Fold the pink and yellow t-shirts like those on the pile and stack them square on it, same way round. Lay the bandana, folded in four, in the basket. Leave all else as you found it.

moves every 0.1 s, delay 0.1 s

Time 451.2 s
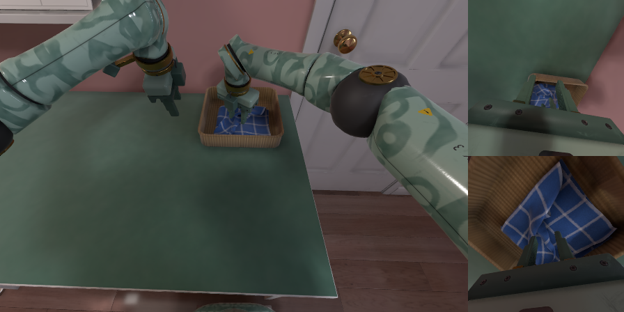C551 R505606372503598518587507451035e547540305 L466578353500597526499474597041e409546299 E500552

R498508501498485495500
R499507501498488496500
R500505500499492497500
R500503500500495498500
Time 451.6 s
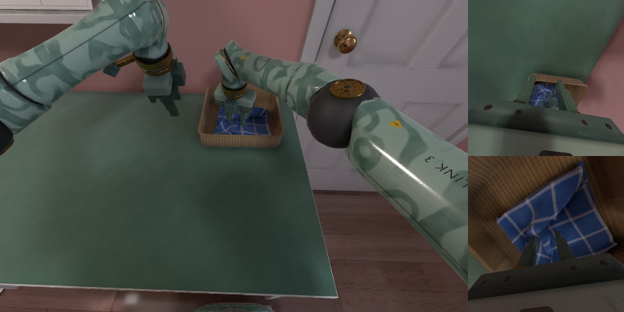C551 R505609373506599516595500469035e540543303 L466578353500597526499474597041e409546299 E500552

R500501500
hold
hold
R499499499
R498500499
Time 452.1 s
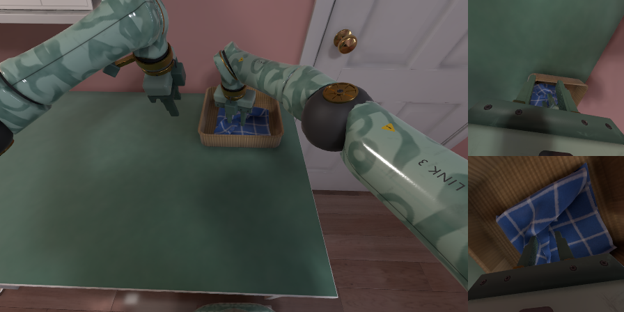C551 R505609373506598517595500470035e538544303 L466578353500597526499474597041e409546299 E500552

R497500498
R497501498500501501500
R498502499
R499504499
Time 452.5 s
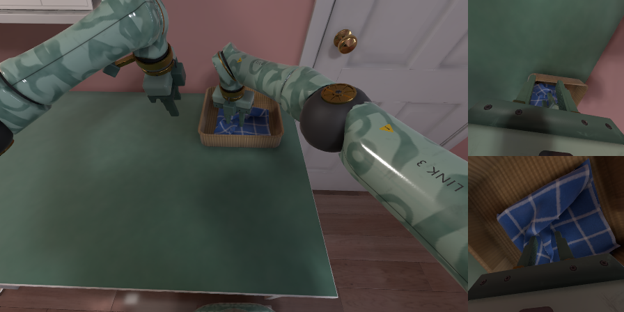C551 R504610373505598516595500469035e538544302 L466578353500597526499474597041e409546299 E500552

R499503499
hold
R500500500
hold
